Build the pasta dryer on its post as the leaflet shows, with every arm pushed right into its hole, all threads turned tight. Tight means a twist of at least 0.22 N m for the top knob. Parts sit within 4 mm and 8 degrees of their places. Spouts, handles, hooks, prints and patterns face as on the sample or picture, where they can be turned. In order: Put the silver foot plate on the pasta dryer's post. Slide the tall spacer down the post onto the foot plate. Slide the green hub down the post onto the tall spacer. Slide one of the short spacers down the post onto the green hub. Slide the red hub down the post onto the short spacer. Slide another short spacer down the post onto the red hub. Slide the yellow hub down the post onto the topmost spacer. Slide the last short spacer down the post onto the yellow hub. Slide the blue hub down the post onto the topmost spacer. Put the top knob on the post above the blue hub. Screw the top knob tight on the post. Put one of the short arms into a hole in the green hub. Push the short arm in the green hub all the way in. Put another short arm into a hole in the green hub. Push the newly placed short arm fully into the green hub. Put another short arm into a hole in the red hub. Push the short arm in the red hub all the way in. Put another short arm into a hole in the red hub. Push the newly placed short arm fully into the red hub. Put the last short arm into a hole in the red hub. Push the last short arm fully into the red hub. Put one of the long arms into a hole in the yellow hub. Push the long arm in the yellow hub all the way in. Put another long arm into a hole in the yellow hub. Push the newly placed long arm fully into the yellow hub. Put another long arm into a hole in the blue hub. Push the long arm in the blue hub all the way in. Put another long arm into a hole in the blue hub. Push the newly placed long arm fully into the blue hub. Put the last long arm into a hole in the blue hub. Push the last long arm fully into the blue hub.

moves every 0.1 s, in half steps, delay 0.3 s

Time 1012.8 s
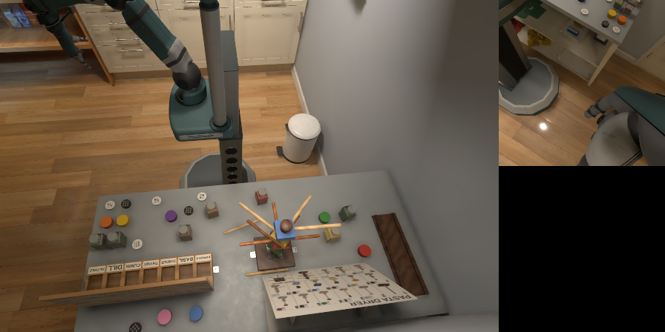C559 R327693502519580556508556417072t515488623i516606624m506543574e399617477

B542500500
B534500500
B526500500
B518500500
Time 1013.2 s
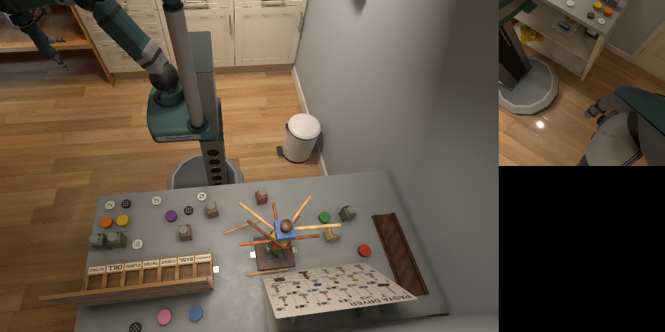C559 R306693500520580556508556417072t515488623i516606624m506543574e377617475

B510500500
B503500501
B500500506
B500500513
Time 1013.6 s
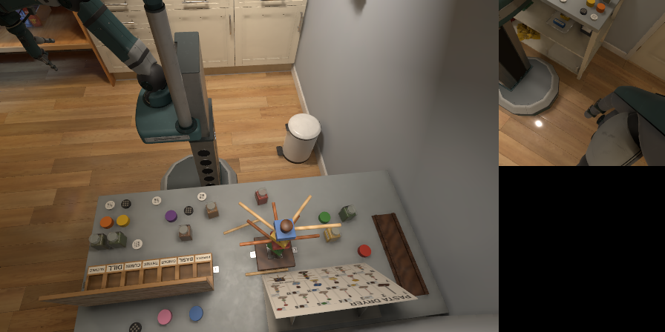C559 R296693499520580556508556417072t515488623i516606624m506543574e365617474

B500500521
B500500528
R499500498 B500500535
B500500542
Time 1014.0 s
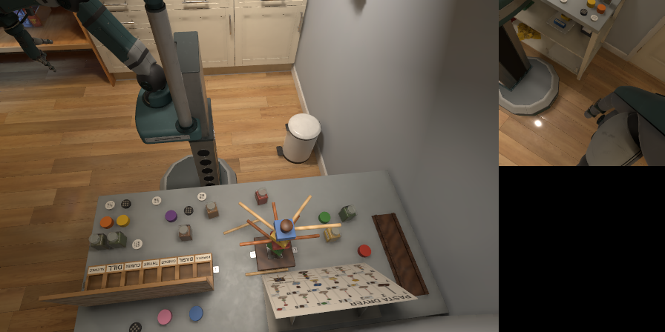C559 R295693496518580557510556418072t515488623i516606624m506543574e364617473

B500500549
B500500555
R502500499 B500500560
B500500565
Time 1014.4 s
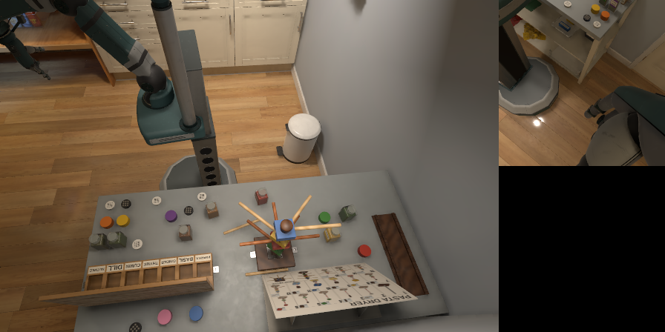C559 R292693482512580558518556419072t515488623i516606624m506543574e364617467

B500500570
R499500498 B500500575
B500500579
B500500582
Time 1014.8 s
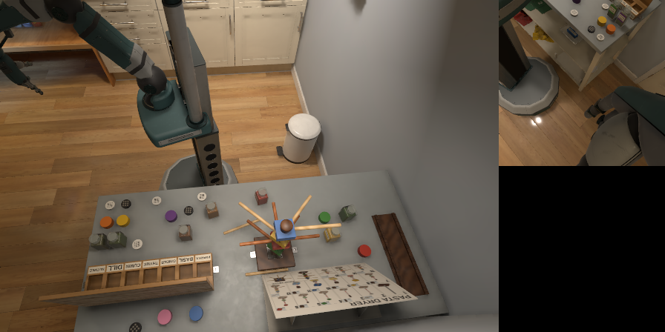C559 R291693459502580560532556424072t515488623i516606624m506543574e364617457

B500500584
B500500586
B500500589
B500500590
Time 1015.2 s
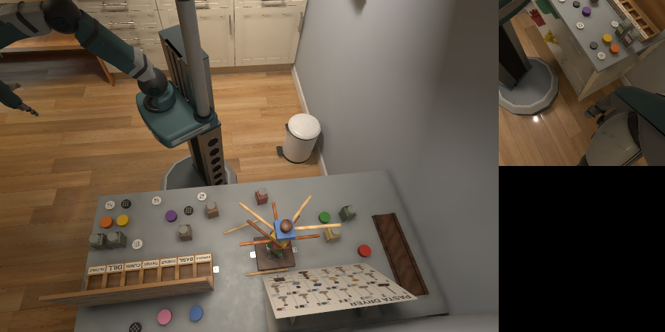C559 R296693429488580558548556433072t515488623i516606624m506543574e367617444

B500500590
B500500590
B500500589
B500500587
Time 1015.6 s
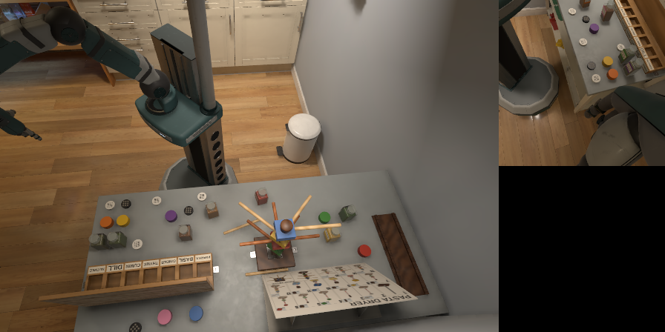C559 R309693399474580554564556447072t515488623i516606624m506543574e374617431

B500500585
B500500583
B500500579
B500500576
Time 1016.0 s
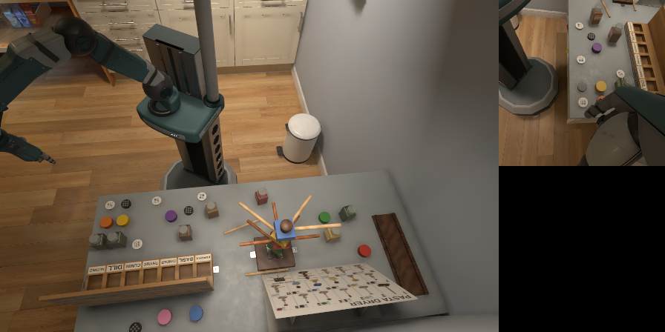C559 R329693372461580545575556465072t515488623i516606624m506543574e384617420

B500500571
B500500566
B500500560
B500500555
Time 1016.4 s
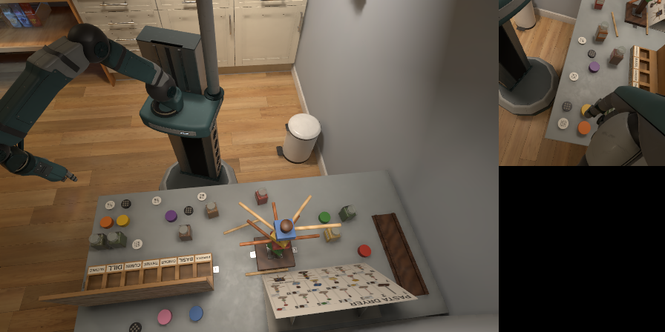C559 R352693354452580536581556482072t515488623i516606624m506543574e395617412

B500500550
R498500501 B500500543
B500500536
B500500529
